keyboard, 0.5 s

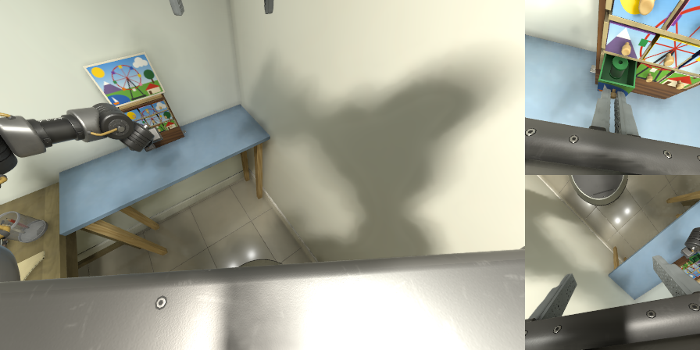R -52 66 318, 0 100 0, -100 0 -6, 110. L -478 538 529, -40 69 60, 83 0 55, 8. Base. Camera 636, 0 84 55, 100 0 0

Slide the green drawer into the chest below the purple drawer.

L> a18 w28 x3
